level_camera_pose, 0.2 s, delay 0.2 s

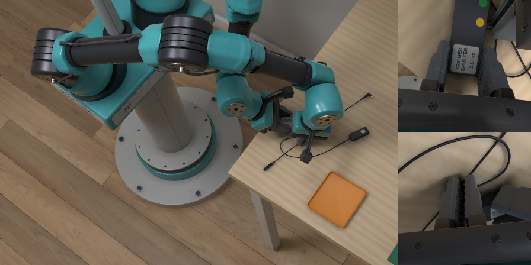R 11 1519 707, -30 96 2, -95 -30 6, 6. L -34 1516 757, 63 77 -4, -8 1 -100, 35. Camera 1539, -16 89 43, 98 17 0
R503880427470596502405470506006 L491879439563577496492501400035

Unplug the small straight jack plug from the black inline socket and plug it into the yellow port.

R503880426470596502405470506000 L491879439563577496492501400026
